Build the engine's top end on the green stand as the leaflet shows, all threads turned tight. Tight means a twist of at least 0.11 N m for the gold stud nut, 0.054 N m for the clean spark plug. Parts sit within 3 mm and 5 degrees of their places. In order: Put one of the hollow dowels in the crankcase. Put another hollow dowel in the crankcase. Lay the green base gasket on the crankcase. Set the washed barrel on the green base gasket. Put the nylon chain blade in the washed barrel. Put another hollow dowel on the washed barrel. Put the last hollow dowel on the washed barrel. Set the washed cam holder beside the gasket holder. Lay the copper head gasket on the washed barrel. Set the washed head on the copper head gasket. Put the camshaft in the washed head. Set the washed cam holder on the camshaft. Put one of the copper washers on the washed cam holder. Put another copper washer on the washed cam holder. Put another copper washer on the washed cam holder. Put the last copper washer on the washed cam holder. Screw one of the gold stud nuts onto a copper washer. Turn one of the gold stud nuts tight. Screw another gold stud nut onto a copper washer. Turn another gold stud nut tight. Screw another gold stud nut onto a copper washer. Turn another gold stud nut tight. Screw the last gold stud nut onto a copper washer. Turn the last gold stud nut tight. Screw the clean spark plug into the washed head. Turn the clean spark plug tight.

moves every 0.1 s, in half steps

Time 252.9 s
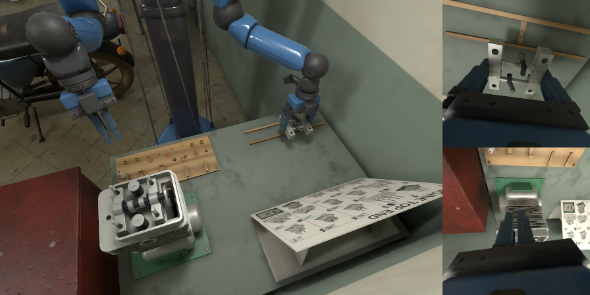C557 R432610325522591464586500552012e398589417 L564659373501599488596503529091e503589432

L455456415500504504500
L453454414498504504500
L452452416499504502500
L450450417499504502500
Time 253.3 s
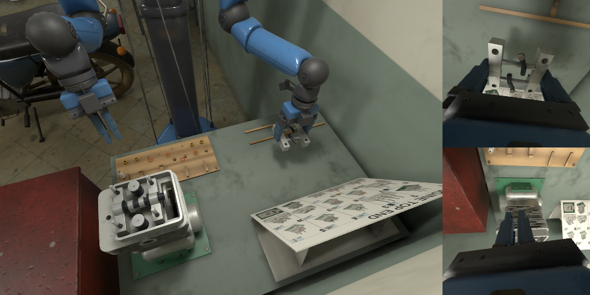C557 R432610325522591464586500552012e398589417 L553649354499599488596504526091e507589427

L449450419
L448450421497502501500
L445446424498504499500
L441444427
